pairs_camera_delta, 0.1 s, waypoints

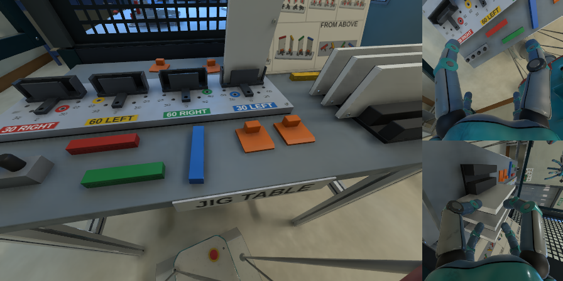R 522 -150 256, -90 38 22, -40 -91 -5, 52, tips 0 -33 123, 33 0 123, 0 32 123, -33 0 123. L -236 -157 2, 0 66 75, 93 -27 24, 126, tips 0 73 123, 73 0 123, 0 -73 123, -73 0 123. Base. Head -21 49. Camera 203, 0 -66 -75

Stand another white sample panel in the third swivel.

R: position x=-6 y=+3 z=+1 grip=+1 thumb thumb_x=+0 thumb_y=+0 thumb_z=+0 middle middle_x=+0 middle_y=+1 middle_z=+0 ring ring_x=+0 ring_y=+0 ring_z=+0 | L: position x=+0 y=+0 z=+2 | base forward=+0 left=+0 turn_left=+0.0
